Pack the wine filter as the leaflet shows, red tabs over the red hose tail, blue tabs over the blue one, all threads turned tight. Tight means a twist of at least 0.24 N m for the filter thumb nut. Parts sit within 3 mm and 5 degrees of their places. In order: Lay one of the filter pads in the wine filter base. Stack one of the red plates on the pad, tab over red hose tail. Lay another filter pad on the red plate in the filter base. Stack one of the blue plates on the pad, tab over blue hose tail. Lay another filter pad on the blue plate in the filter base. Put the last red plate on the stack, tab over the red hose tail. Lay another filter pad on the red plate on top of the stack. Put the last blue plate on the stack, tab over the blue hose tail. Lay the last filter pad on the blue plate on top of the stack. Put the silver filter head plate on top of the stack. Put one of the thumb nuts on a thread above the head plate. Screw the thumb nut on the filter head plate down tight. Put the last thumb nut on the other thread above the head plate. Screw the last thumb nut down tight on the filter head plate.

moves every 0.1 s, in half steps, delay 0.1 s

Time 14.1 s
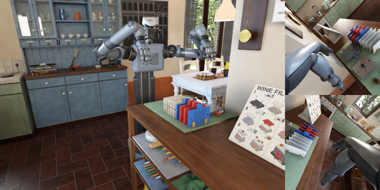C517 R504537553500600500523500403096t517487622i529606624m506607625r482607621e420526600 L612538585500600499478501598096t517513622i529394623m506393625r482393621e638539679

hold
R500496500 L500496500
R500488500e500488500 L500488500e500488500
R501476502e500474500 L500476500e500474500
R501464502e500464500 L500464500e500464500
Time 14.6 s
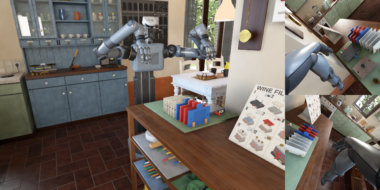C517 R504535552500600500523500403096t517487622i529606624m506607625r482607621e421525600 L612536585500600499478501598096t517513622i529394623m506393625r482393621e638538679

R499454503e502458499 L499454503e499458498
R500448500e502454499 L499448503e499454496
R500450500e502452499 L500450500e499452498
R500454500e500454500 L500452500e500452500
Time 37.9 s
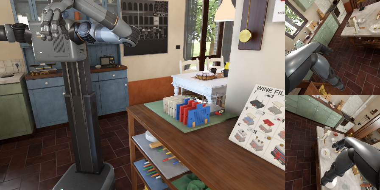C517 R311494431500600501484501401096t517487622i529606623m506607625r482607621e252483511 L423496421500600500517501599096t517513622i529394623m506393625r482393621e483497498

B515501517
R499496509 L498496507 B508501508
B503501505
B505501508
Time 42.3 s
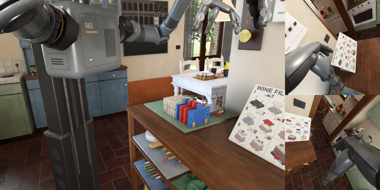C517 R540494349500600500590500457096t517487622i529606623m506607625r482607621e451483314 L582495454500600499410501544096t517513622i529394624m506393625r482394621e526497533

L482552570491520511500i499511501m500512500r501512500
L476566591488522510500t500489500i499512500m500512500r501512500
L473576601488524508500t500490500i499512500m500512500r501512500e418604519
L471578601489524505500t500490500i499511500m500512500r501512500e416596507
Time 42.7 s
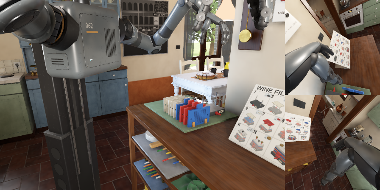C517 R541494349500600500590500457096t517487622i529606623m506607625r482607621e451483314 L578507470493599492418499557075t517500624i528409625m506408625r483408621e514511539

L470582597490522503500t500488500i499511500m500512500r501512500
L469582596490520501500t500489500i499512500m500512500r501512500
L469582596489518499500t500490500i499512500m500512500r501512500
L469582596491518497500t500491500i499512500m500512500r501512500
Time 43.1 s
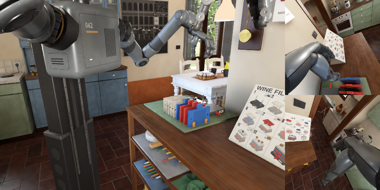C517 R540494349500600500590500457096t517487622i529606623m506607625r482607621e451483314 L572525491490598485428503569047t517487624i526424625m506423625r485423621e495530540

L467584596490518495500t500491500i499513500m500512500r501512500
L466584594492516494500t500490500i499506500m500507500r500505500
L466586594491514490500t500489500i499506500m500505500r500506500
L466586592492514488500t500497499i500504499
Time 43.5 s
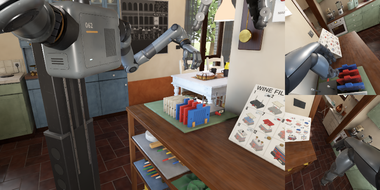C517 R540494349500600500590500457096t517487622i529606623m506607625r482607621e451483314 L565543512493597479437512577024t517476624i525436625m506435625r486435621e478539538

L465588588493514485500t501487496i499511497m500506498
L464590587493512483500t500497500i500501500m500502500
L466592586494512481500t500491498i500504499m500502499
L465596582496512480500t501483494i499507497m500504498
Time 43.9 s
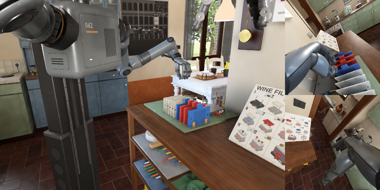C517 R540494349500600500590500457096t517487622i529606623m506607625r482607621e451483314 L558563531502596472446524581009t517467622i524442624m506439624r486438621e468543535

L468596573496512480500t500502500i500497500m500499500
L473594561496510480500t499506502
L481576541497508484500t499510504i501493502m500497502
L490556522499506490500
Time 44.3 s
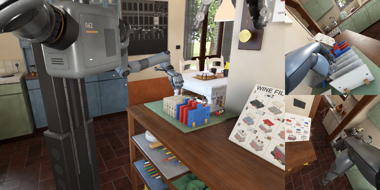C517 R540494349500600500590500457096t517487622i529606623m506607625r482607621e451483314 L552583546513594468457535583009t517466622i525440624m506439624r486438621e467544533

L496530508i500499501
L498510501502502499500
L500500500
L500498500
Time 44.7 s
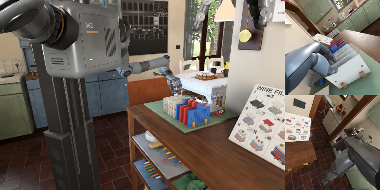C517 R540494349500600500590500457096t517487622i529606623m506607625r482607621e451483314 L551589548515593467461536584013t516468624i525438625m506438625r486438621e469545532

hold
hold
L500502500
L500506500
L502510499
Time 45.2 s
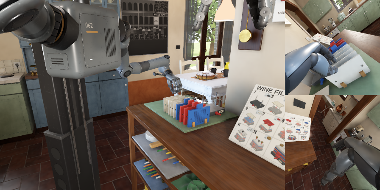C517 R540494349500600500590500457096t517487622i529606623m506607625r482607621e451483314 L551589548515593467461536585013t516468624i525438625m506438625r486438621e469544533

L503510501
L501510502
L500510500
L500510500500498500500
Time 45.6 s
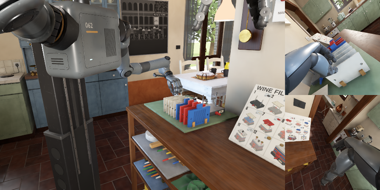C517 R540494349500600500590500457096t517487622i529606623m506607625r482607621e451483314 L551591548515593467461536585013t516468624i525438625m506438625r486438621e470545532

L500510500
L498510501
L500508500
L500510500
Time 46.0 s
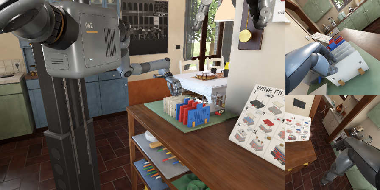C517 R540494349500600500590500457096t517487622i529606623m506607625r482607621e451483314 L551594548515593467460536584013t516468624i525438625m506438625r486438621e470545532

L500510500
L500510500
L500510500
L500510500
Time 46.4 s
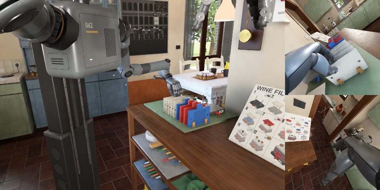C517 R540494349500600500590500457096t517487622i529606623m506607625r482607621e451483314 L551596548515593467460536584013t516468624i525438625m506438625r486438621e471545532

L500510500
L500508500
hold
hold
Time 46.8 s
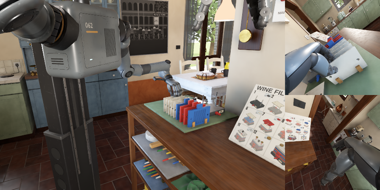C517 R540494349500600500590500457096t517487622i529606623m506607625r482607621e451483314 L551598548516593467460536584013t516468624i525438625m506438625r486438621e471545531

hold
Lt500494500i499506500m500505500r500506500
hold
Li499506500m500505500
Lt500495500i499507500m500506500r501506500
Lt501500500m500505500r500501500
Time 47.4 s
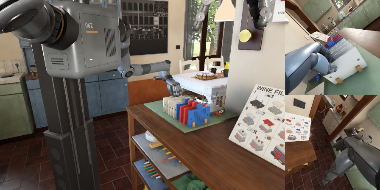C517 R540494349500600500590500457096t517487622i529606623m506607625r482607621e451483314 L551598548516593467460536584004t516464624i524444625m506443625r487443621e471545531

Lt501493498i500505498m500502499r500502499
Lt503479491i499511494m500504497r500505498
Lt505466483i499518490m500507495r500506498
Lt505464481i498520490m500509495r500506498
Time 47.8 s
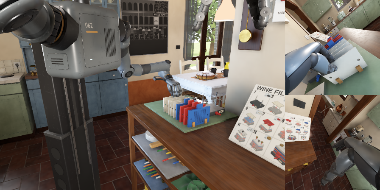C517 R540494349500600500590500457096t517487622i529606623m506607625r482607621e451483314 L551598548515593468460536584000t517463624i524446625m506445625r487445621e471545531

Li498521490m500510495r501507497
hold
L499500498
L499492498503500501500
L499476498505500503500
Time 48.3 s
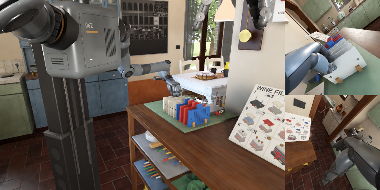C517 R540494349500600500590500457096t517487622i529606623m506607625r482607621e451483314 L551598548515593468460536584000t516460623i524446625m506445624r487445622e471545531

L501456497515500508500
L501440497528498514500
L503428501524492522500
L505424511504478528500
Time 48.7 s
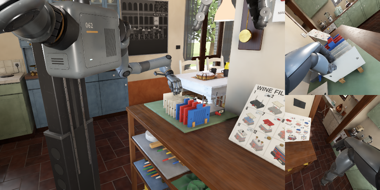C517 R541494349500600500590500457096t517487622i529606623m506607625r482607621e451483314 L551590548510597479458523588000t516460623i524446625m506446624r487446621e467544533

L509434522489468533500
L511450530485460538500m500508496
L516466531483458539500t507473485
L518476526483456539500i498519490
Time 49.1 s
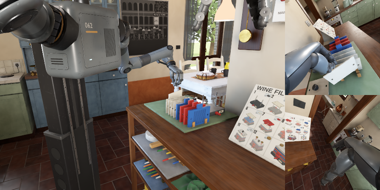C517 R540494349500600500590500457096t517487622i529606623m506607625r482607621e451483314 L552575552490597477436512576000t515453620i524449624m506447623r487451619e470539538

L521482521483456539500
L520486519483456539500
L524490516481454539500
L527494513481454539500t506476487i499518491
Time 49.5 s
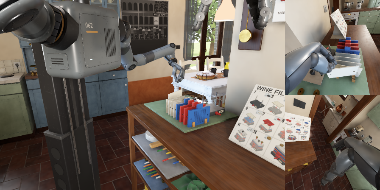C517 R540494349500600500590500457096t517487622i529606623m506607625r482607621e451483314 L556571556474587458414498550000t515453621i524449624m506447624r487452619e477535541

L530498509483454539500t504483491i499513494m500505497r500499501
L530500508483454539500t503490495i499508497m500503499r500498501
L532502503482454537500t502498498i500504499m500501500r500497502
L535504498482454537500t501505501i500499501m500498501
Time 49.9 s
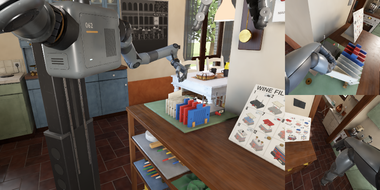C517 R540494349500600500590500457096t517487622i529606623m506607625r482607621e451483314 L562570558468570436405475520000t515454621i524448624m506447624r487451619e484532542

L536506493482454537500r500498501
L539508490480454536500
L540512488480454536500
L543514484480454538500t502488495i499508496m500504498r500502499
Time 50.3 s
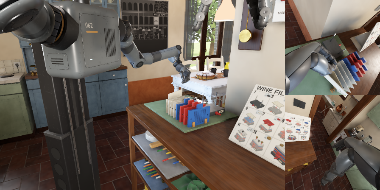C517 R540494349500600500590500457096t517487622i529606623m506607625r482607621e451483314 L570570556476551418413450494000t515459622i524447625m506445625r487448621e489532541

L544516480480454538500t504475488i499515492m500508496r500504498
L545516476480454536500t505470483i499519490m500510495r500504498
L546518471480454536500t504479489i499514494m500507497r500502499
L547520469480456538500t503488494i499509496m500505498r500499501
